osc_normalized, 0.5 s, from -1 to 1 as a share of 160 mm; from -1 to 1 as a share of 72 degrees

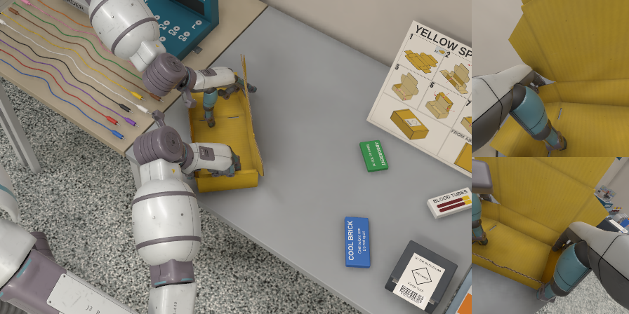R 609 -74 63, 7 14 -99, 96 -29 2, 65, tips 21 0 153, 21 116 155, 9 54 93. L 734 121 33, 23 -16 -96, -94 -28 -18, 87, tips 22 10 151, 23 -139 149, 8 -55 93. Base. Camera 326 -899 1483, 21 50 -84, 92 -39 0

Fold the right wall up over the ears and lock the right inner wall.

[0.011, -0.026, -0.058, -0.008, -0.021, 0.003, -0.10, 0.000, 0.000, 0.000, 0.000, 0.000, 0.000, 0.000, 0.000, 0.000, 0.000, 0.000, 0.000, 0.000, 0.000, 0.000, -0.40, 0.000, 0.000, 0.000, 0.000, 0.000, 0.000, 0.000, 0.000, 0.000, 0.000, 0.000, 0.000]
